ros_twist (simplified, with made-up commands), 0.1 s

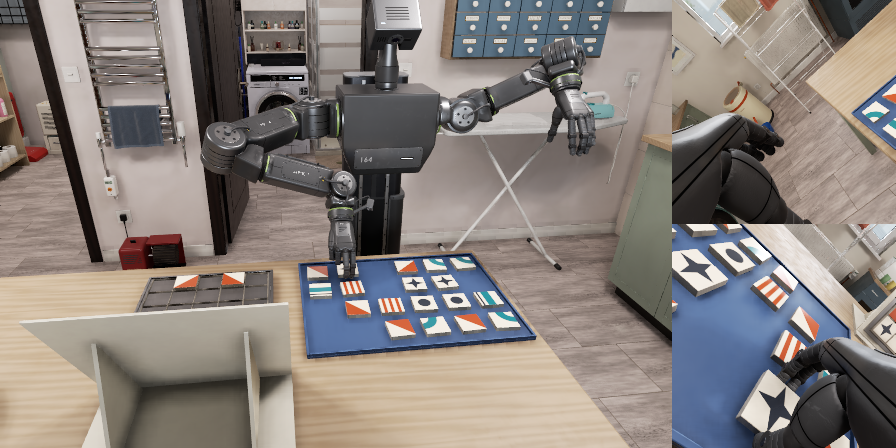R 390 -151 881, 0 0 -100, 100 -4 0, 46, tips 13 10 105, 20 68 105, 5 68 105, -8 34 51, -17 34 46. L 417 324 1187, 0 0 -100, -100 -1 0, 81, tips 13 10 103, 18 -89 104, 3 -90 105, -11 -90 102, -24 -88 86. Base. Camera 1355 -296 1475, -89 11 -44, 12 99 0

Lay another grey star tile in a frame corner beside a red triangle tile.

right_twist: {linear: {x: 0.025, y: -0.097, z: 0.116}, angular: {x: 0.00, y: 0.01, z: 0.04}}
right_gripper: {position: 0.031}
right_thumb: {thumb_x: 0.000, thumb_y: 0.000, thumb_z: 0.000}
right_index: {index_x: 0.000, index_y: 0.000, index_z: 0.000}
right_middle: {middle_x: 0.000, middle_y: 0.000, middle_z: 0.000}
right_ring: {ring_x: 0.001, ring_y: 0.000, ring_z: -0.014}
right_little: {little_x: 0.000, little_y: 0.000, little_z: 0.000}
left_twist: {linear: {x: 0.000, y: 0.000, z: 0.000}, angular: {x: 0.00, y: 0.00, z: 0.00}}
left_gripper: {position: 0.081}
left_thumb: {thumb_x: 0.000, thumb_y: 0.000, thumb_z: 0.000}
left_index: {index_x: 0.000, index_y: 0.000, index_z: 0.000}
left_middle: {middle_x: 0.000, middle_y: 0.000, middle_z: 0.000}
left_ring: {ring_x: 0.000, ring_y: 0.000, ring_z: 0.000}
left_little: {little_x: 0.000, little_y: 0.000, little_z: 0.000}
cmd_vel: {linear: {x: 0.000, y: 0.000}, angular: {z: 0.00}}
